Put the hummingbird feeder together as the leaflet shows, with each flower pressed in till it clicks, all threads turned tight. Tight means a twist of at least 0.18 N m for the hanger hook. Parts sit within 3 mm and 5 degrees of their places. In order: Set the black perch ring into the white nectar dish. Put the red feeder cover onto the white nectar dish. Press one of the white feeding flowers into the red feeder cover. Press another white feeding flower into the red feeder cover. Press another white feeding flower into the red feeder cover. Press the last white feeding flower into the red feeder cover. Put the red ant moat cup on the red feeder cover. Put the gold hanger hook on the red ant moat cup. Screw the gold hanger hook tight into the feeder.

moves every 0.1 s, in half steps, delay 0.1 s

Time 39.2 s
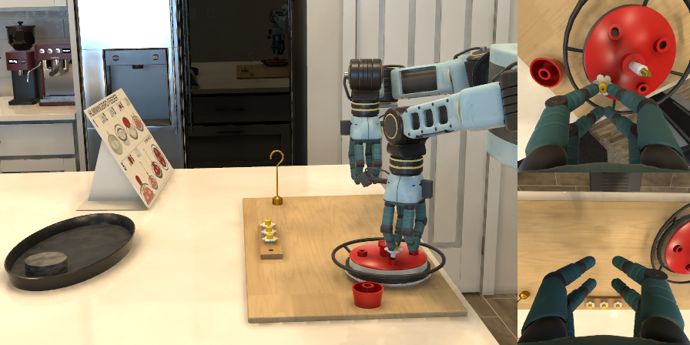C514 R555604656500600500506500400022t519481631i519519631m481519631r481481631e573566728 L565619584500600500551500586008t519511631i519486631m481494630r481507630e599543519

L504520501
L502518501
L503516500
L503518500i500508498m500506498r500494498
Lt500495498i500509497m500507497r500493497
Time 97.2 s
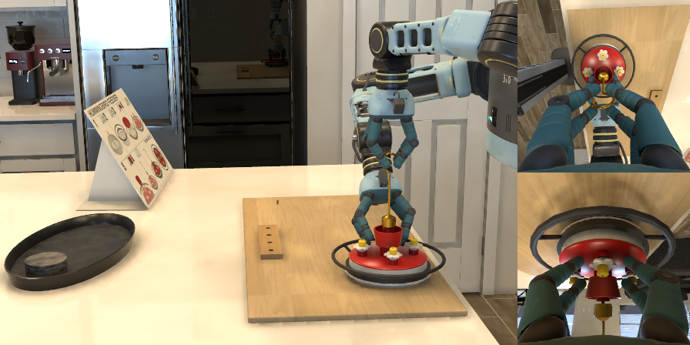C514 R560624607503579438600500505052t519466631i519534631m481534631r481466631e568568716 L560582599500600500400500500004t519509632i519489631m481483631r481511631e594523531

L500500500500508500500i500505500r500494500
L500500500500546500500t500498499i500501499m500501499r500498499
L500500500500590500500t500492496i500511495m500511496r500490495
L500500500500620500500t500484492i500522488m500523490r500480488e492516497
L500500500500632500500t500483490i500525485m500525488r500478486
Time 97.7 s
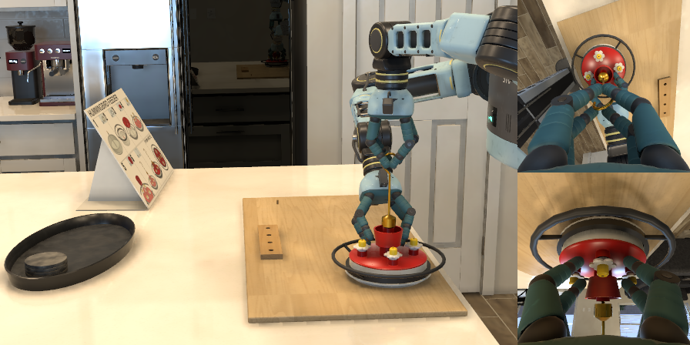C514 R560624607503579438600500505052t519466631i519534631m481534631r481466631e568568716 L560582599500600500406500533000t519504631i519492631m481487629r481502629e593525530

L501498498499634502500t500490495i500516492m500511496r500490495
L501500498499634502500t500484491i500525485m500520490r500481488
L500500500500634500500t499478486i500533476m500529482r500473480e491518499
L500500500498636499500
L500500500500636500500
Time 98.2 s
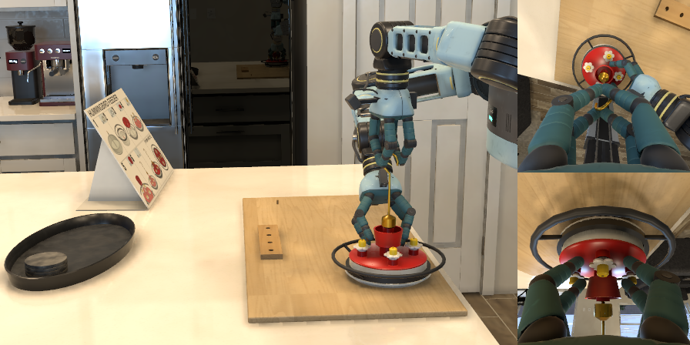C514 R560624607503579438600500505052t519466631i519534631m481534631r481466631e568568716 L560582599500600500478500598000t519503630i519493631m481490629r481500628e592529529

Rt500502501 L500500500500636500500i500533477r500474480
L500500500500636500500e494516498
L500500500500634500500
L500500500500634500500
Rt501501500 L500500500500634500500e494514501
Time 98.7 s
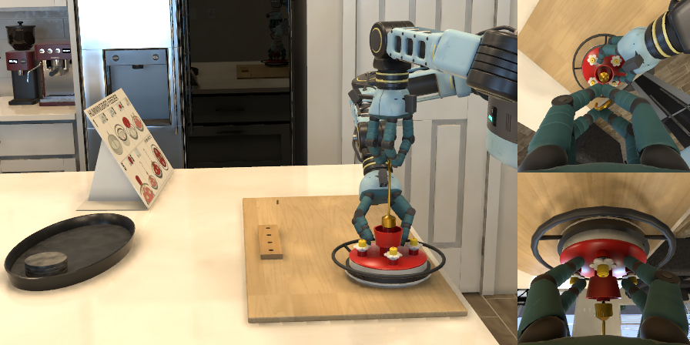C514 R560624607503579438600500504052t518466632i519534631m481534631r481466631e568568716 L560582599500600500572500569000t518503630i519493631m481490629r481500628e590533529

Ri500499501 L500500500500636500500
L500500500500636500500t500479486
L500500500500636500500t500487491i500523485m500520489r500484488
L500500500500620500500t500504498i500504496m500504498r500503498e496508502
L500500500498544499500t500516501i500489500m500491502r500518502
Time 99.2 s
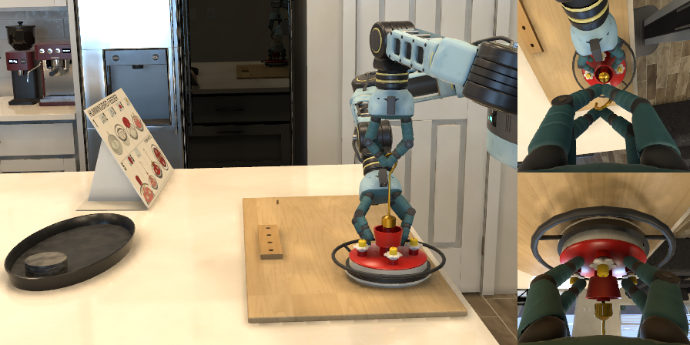C514 R560624607503579438600500504052t518466631i519534631m481534631r481466631e568568716 L560582599500600500597500474000t519503630i519493630m481490629r481501628e589537529

L502500501498456499500t500516502i500487501m500490502r500518503
L502500501500394500500t500513502r500515503
L500500500500370500500i500493501m500494501
Rt501500500 L500500500500366500500e507484497
Ri500499501 L500500500500366500500
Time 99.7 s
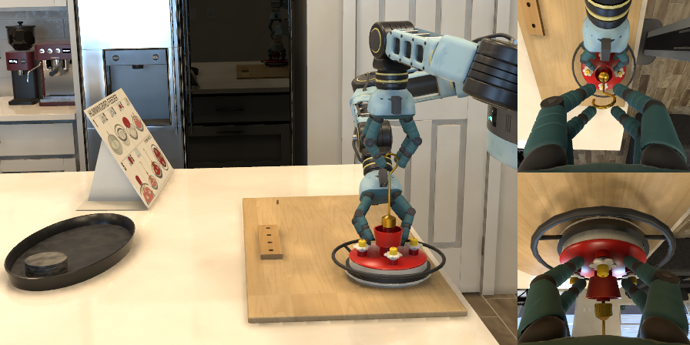C514 R560624607503579438600500505052t518466631i519534631m481534631r481466631e568568716 L560582599500600500598500517023t519520631i519481631m481481631r481519631e589536529

L500500500502366501500
L501500498500364500500e507482500
L500500500500364500500
Rt501501500 L500498500500364500500
L500498500500366500500
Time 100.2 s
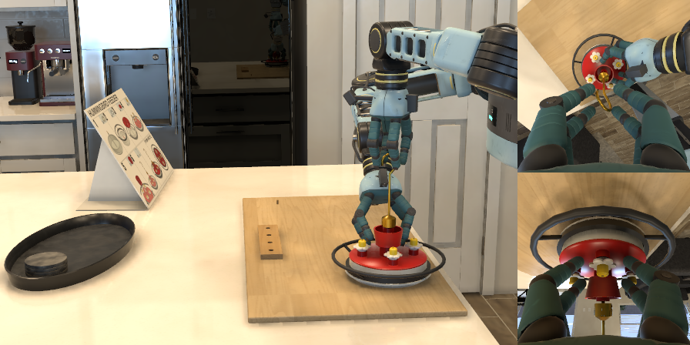C514 R560624607503579438600500505052t518466631i519534631m481534631r481466631e568568716 L560582599500600500536500593024t519520631i519481631m481480631r481520631e590532529

L500500500500366500500e508480503
L500500500500366500500
L500500500499366502500
L502500501500364500500
L502500501500364500500t500495500i500504500m500504500r500495500e508478506
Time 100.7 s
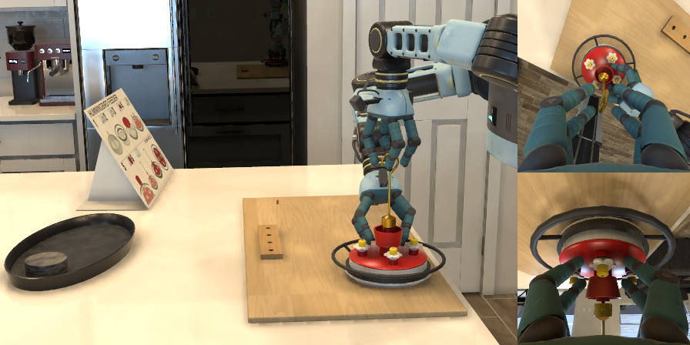C514 R560624607503579438600500505052t519466631i519534631m481534631r481466631e568568716 L560582599500600500439500579024t519520631i519481631m481480631r481520631e592528530

L500500500500364500500
L500500500500374500500t500495500i500505500m500504500r500495500
L500500500500412500500t500495500i500505500m500504500r500495500
L500500500500454500500t500495500i500504500m500504500r500495500
Lt500495500i500504500m500504500r500495500
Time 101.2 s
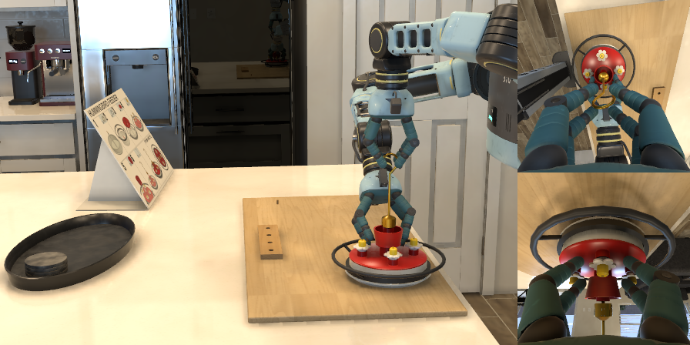C514 R560624607503579438600500505052t519466631i519534631m481534631r481466631e568568716 L560582599500600500400500503012t519514631i519486631m481485631r481514631e594524531

Lt500495500i500505500m500504500r500495500
Lt500495500m500504500r500495500
Lt500495500i500505500m500504500r500495500
L501500498500508500500t500496500i500505500m500504500r500495500
L501500498500546500500t500497500i500505500m500504500e498504499
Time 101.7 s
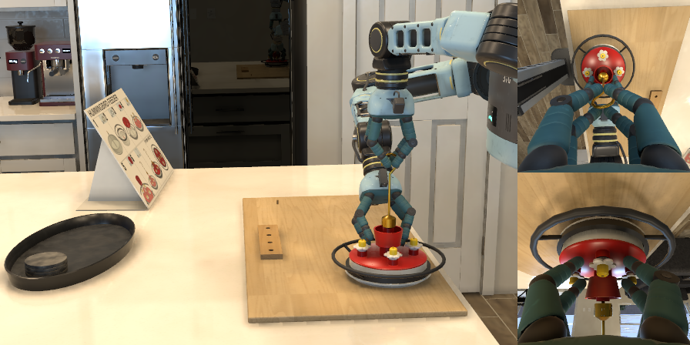C514 R560624607503579438600500505052t519466631i519534631m481534631r481466631e568568716 L560582599500600500400500500000t519507631i519492631m481491631r481507631e594524531

L500500500500590500500i500504500m500504500
L502500501500622500500t500498499i500503499m500501500r500498499
L502500501500632500500t500495498i500507497m500505498r500493497e492518497
L500500500500634500500
L500500500500634500500t500487493i500519490m500517491r500482490
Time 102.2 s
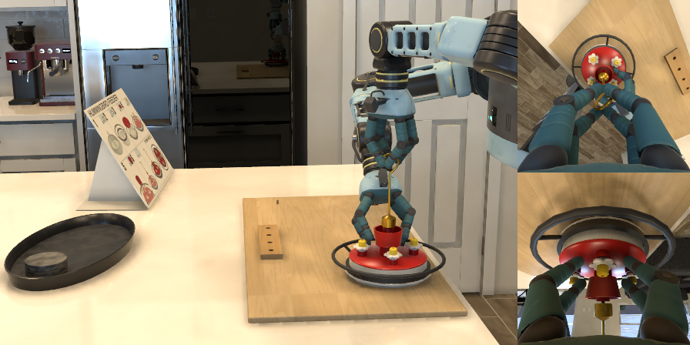C514 R560624607503579438600500505052t519466631i519534631m481534631r481466631e568568716 L560582599500600500420500559000t519506632i519493632m481492631r481506631e593526530

Ri500499500 L501500498500634500500t500479488i500530481m500528482r500471481
L501500498500636500500t500476484i500534474m500533476r500466475e494516498
L500500500500636500500i500534475
Ri500500501 L500500500500636500500t500477486m500532477r500468476
L500500500500634500500
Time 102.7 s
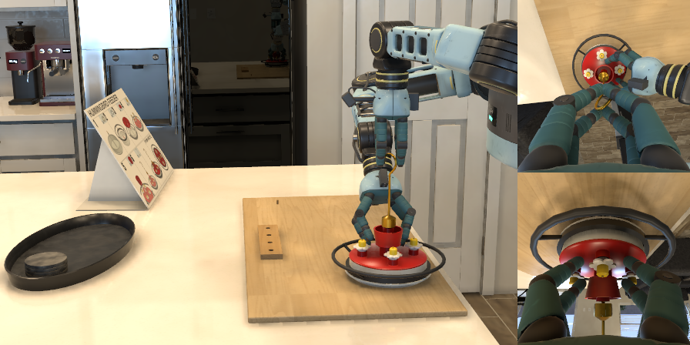C514 R560624607503579438600500505052t519466631i519534631m481534631r481466631e568568716 L560582599500600500519500598000t519503630i519494631m481494630r481503631e591530529

L498500499500634500500e494516498
L500500500500636500500
Ri500499501 L500500500500636500500
L500500500500636500500e494514501
L500500500500634500500t500478486
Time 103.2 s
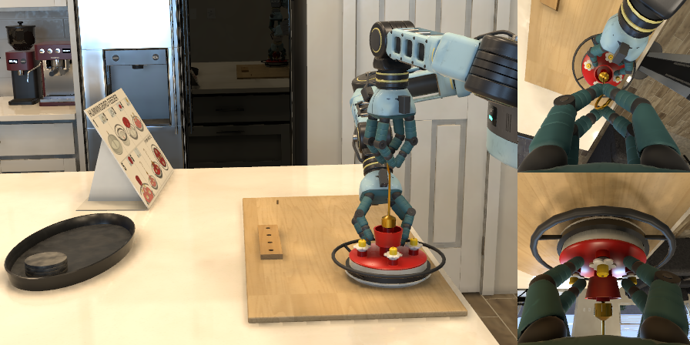C514 R560624607503579438600500505052t519466631i519534631m481534631r481466631e568568716 L560582599500600500594500534000t519504630i519494631m481494630r481503631e590534529

L500500500500634500500t500486491i500524484m500523485r500478485
L500500500500620500500t499503498i500503495m500503496r500499496
L500500500500544500500t499515500i500488499m500488500r500515500e499502502
L502500501500458500500t500515501i500486500m500487501r500516501
L502500501500394500500t500514502m500488502
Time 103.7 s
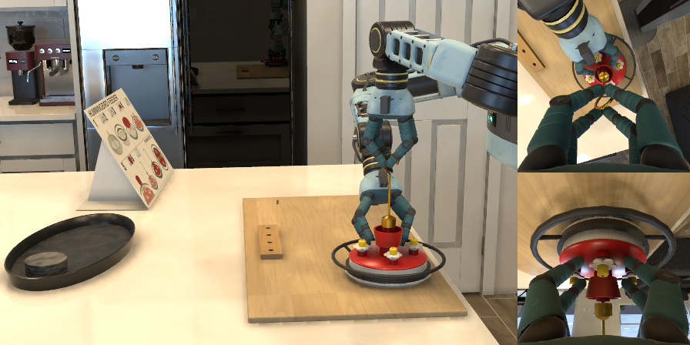C514 R560624607503579438600500505052t519466631i519534631m481534631r481466631e568568716 L560582599500600500593500463004t518511629i519490629m481490629r481509630e589537529

L500500500500370500500
L500500500500366500500t500502500e505480504
L500500500500366500500
L500500500500366500500
L500500500500364500500
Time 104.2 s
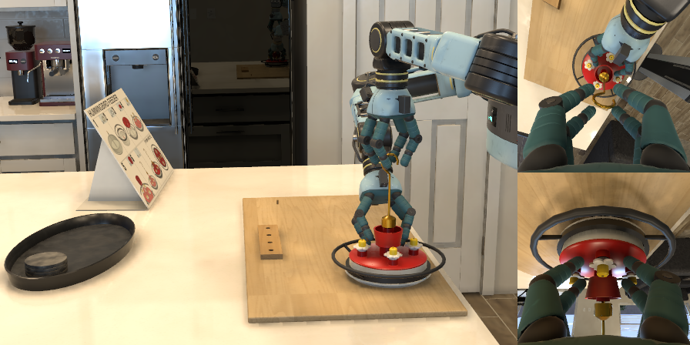C514 R560624607503579438600500505052t519466631i519534631m481534631r481466631e568568716 L560582599500600500584500555024t519520631i519480631m481480631r481520631e590534529

L500500500500364500500e506482502
L500500500500364500500
L500500500500366500500
Ri500499502 L502500501500366500500e508480503
L500500500500366500500
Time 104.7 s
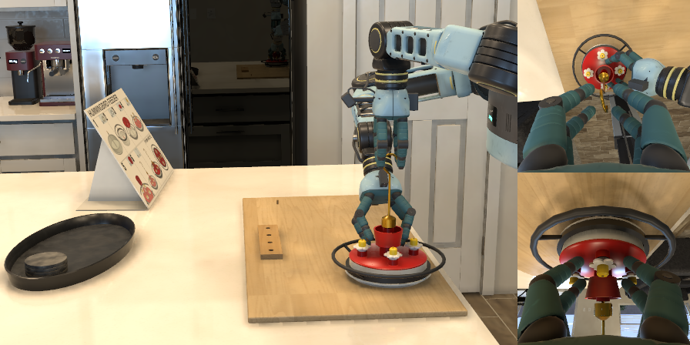C514 R560624607503579438600500505052t519466631i519534631m481534631r481466631e568568716 L560582599500600500496500600024t519520631i519480631m481480631r481520631e591530529

L500500500500366500500
L500500500500364500500
L500500500500364500500t500496501i500504501m500505500r500495500e508478506
L500500500500364500500
Ri500500501 L500498500499374502500t500496500i500504500m500505500r500495500
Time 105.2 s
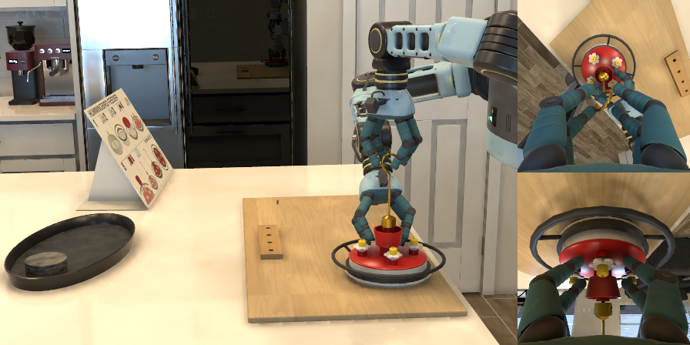C514 R560624607503579438600500505052t519466631i519534632m481534631r481466631e568568716 L560582599500600500412500548021t519519631i519481631m481482631r481518631e593527530

L501498498500412500500t500494500i500506500m500506500r500495500
L501500498500454500500t500494500i500506500m500505500r500495500
L500500500t500495500m500505500r500495500
Rt501502500 Lt500494500i500506500m500506500r500495500
Ri500500501 Lt500494500i500506500m500505500r500495500
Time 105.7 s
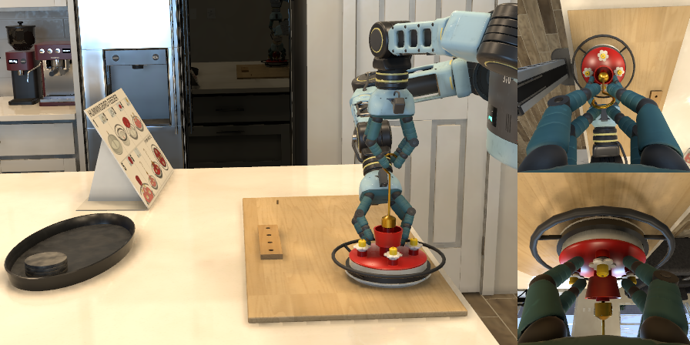C514 R560624607503579438600500505052t519466631i519534632m481534631r481466631e568568716 L560582599500600500400500500006t519511631i519489631m481489631r481511631e594524530

Ri500500501 L500500500500508500500t500494500i500506500m500505500r500495500
Ri500501500 L500500500500546500500t500497499i500504499m500504499r500496499
Ri500501500 L500500500500590500500t500490495i500515493m500515493r500485493e494510498
Ri500501500 L500500500500622500500t500487493i500519489m500519490r500481490
Ri500499500 L503500500500632500500t500494498i500509496m500509496r500491496
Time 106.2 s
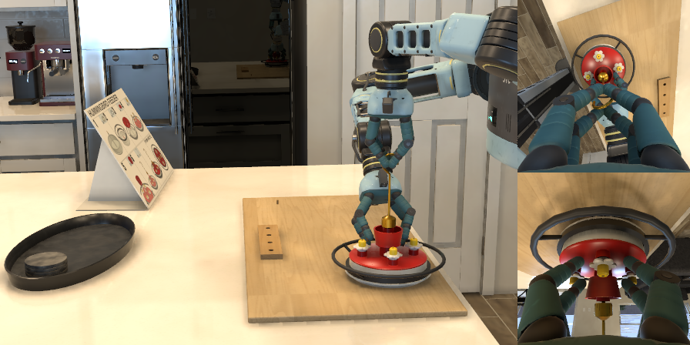C514 R560624607503579438600500505052t519466631i519534631m481534631r481466631e568568716 L560582599500600500405500533000t519505631i519494631m481495631r481506631e593525530

L503500500500634500500t500497499i500505498m500505498r500496498
Ri500499501 L501500498500634500500t500489495i500517491m500517491r500483491e494518498
Rt501501501 L500502500500636500500t500481488i500529481m500528481r500471481
L500502500500636500500t500477485i500534475m500533475r500466475
L500500500500636500500m500532476
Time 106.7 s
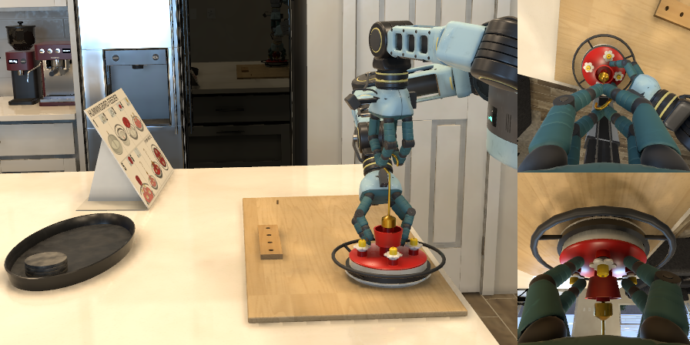C514 R560624607503579438600500505052t519466631i519534631m481534631r481466631e568568716 L560582599500600500478500598000t519504630i519494631m481496630r481506631e592529530

L500500500500634500500t500479487r500467476e494514498
L500500500500634500500
L500500500500634500500
L500500500500636500500
Ri500499501 L500500500500636500500e494512501
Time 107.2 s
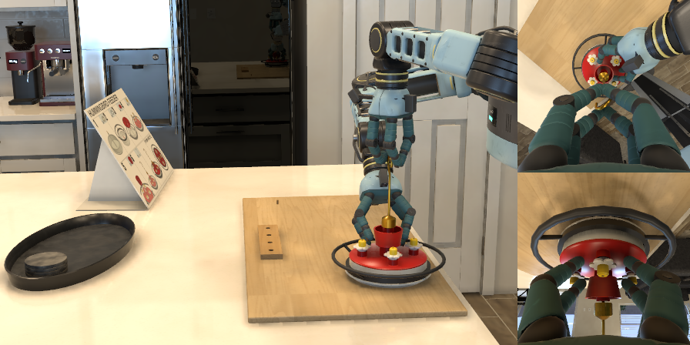C514 R560624607502579438600501504052t519466631i519534631m481534631r481466631e568568716 L560582599500600500572500569000t519503630i519494631m481496630r481506631e590533529

L500500500500636500500
L500500500500634500500i500533476m500531477
Rt501500500 L500500500500634500500t500487492i500524484m500522485r500477485
L500500500500620500500t500504498i500503495m500501496r500497496
L500500500500544500500t500515501i500488500m500486500r500512500e500500500
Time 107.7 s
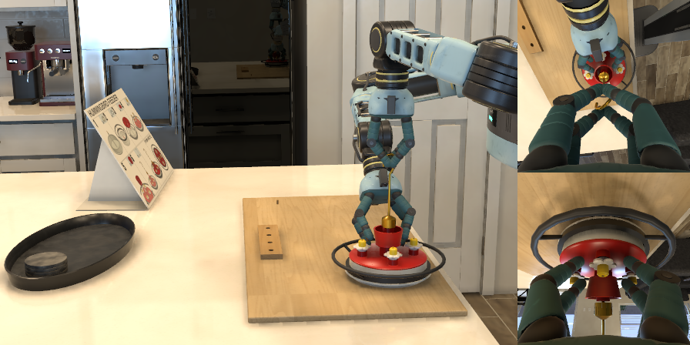C514 R560624607502579438600500505052t519466631i519534631m481534631r481466631e568568716 L560582599500600500597500474000t519504630i519494631m481496630r481506631e589536529

L500502500500458500500t499515502i500486501m500485501r500514501
L500500500500394500500m500486502
Ri500498501 L500500500500372500500t500506501m500491502
L500500500500366500500t500502500m500496501e504486501
L500500500500364500500
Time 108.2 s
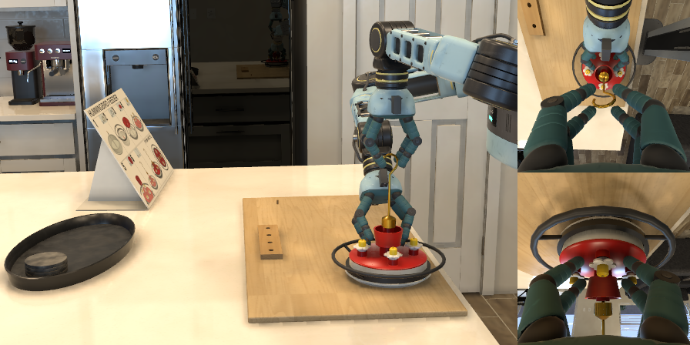C514 R560624607503579438600500505052t519466631i519534631m481534631r481466631e568568716 L560582599500600500599500517023t519520631i519481631m481480631r481519631e589536529

L500500500500364500500e507480500
L500500500500364500500
Ri500499501 L500500500500366500500
L500500500502366501500e509482501
L500500500500366500500
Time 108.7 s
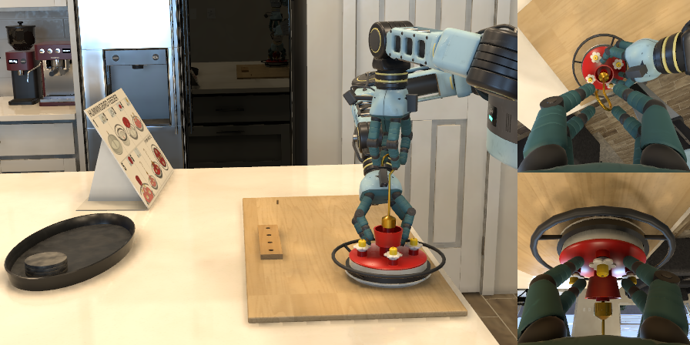C514 R560624607503579438600500505052t519466631i519534631m481534631r481466631e568568716 L560582599500600500536500593023t519520631i519480631m481480631r481520631e590532529

L500500500500364500500
L500500500500364500500
Rt501501500 L500500500500366500500e508478503
L502500501500366500500
L502500501500366500500t500495500i500505500m500506500r500494500
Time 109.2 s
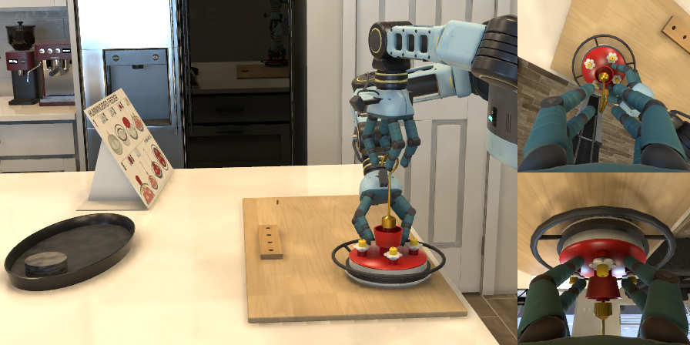C514 R560624607503579438600500505052t519466631i519534631m481534631r481466631e568568716 L560582599500600500439500579023t519520631i519480631m481480631r481520631e592528530

L501500498500364500500
L500500500500372500500t500495500i500505500m500506500e508480506
L500500500500410500500t500495500i500505500m500506500r500494500
Lt500495500i500505500m500506500r500494500
L500498500500486500500t500495500i500505500m500506500r500494500
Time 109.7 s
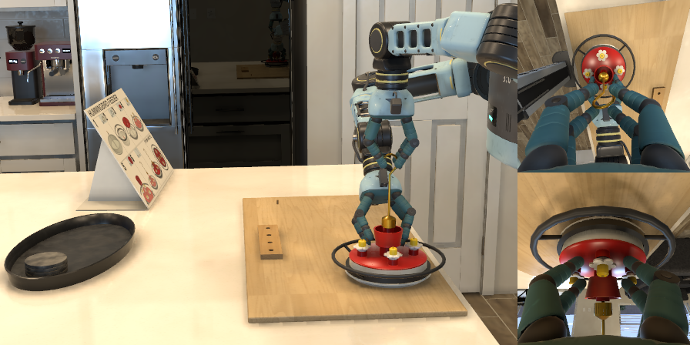C514 R560624607503579438600500505052t519466631i519534631m481534631r481466631e568568716 L560582599500600500400500503011t519514631i519486631m481487632r481513631e594524531

Lt500495500i500505500m500506500r500494500
Lt500495500i500505500m500506500r500494500
L500500500500504500500t500495500i500505500
L501504498500516500500t500496498i500507497m500508497r500493497
L501506498500536500500t500487493i500520489m500522488r500479488
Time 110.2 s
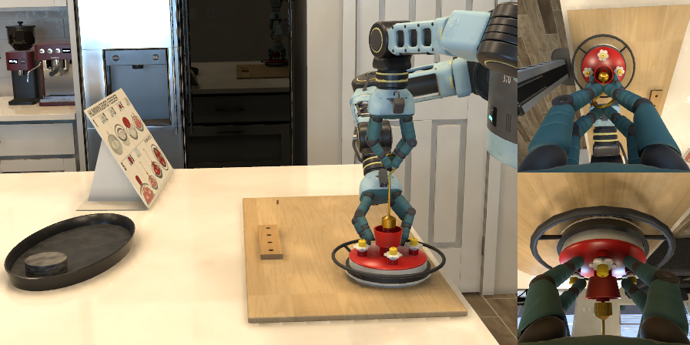C514 R560624607503579438600500505052t519466631i519534631m481534631r481466631e568568716 L560582599500600500400500501000t519507631i519493632m481493632r481507632e594523531

L501504498500570500500t500484491i500524486m500525485r500475485
L500502500500600500500t500491496i500513493m500516492r500485492
L500500500500620500500t500498500i500504499m500505498r500495498e492518497
L500500500500628500500t500499500i500503499
L501500498500630500500t500490495i500516492m500517490r500483490
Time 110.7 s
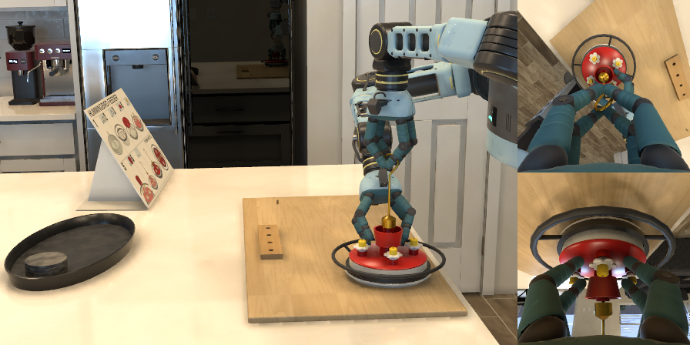C514 R560624607503579438600500505052t519466631i519534631m481534631r481466631e568568716 L560583599500600500420500561000t519506631i519494631m481494632r481506631e593527530

L501500498500630500500t500481489i500528482m500529480r500470480e494514498
L501500498500630500500t500478486i500533476m500534474r500465474
L500500500500630500500r500466475
L500500500500630500500r500466475
L500502500500630500500t500479487e494516498
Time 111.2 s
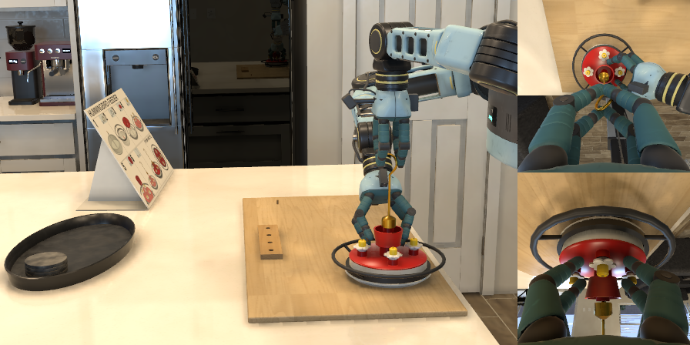C514 R560624607503579438600500505052t519466631i519534631m481534631r481466631e568568716 L560583599500600500507500600000t519504630i519495630m481496631r481505631e591530529

L500500500500630500500
L500500500500630500500
L500500500500630500500
L500500500500630500500e497512498
L501500498500630500500
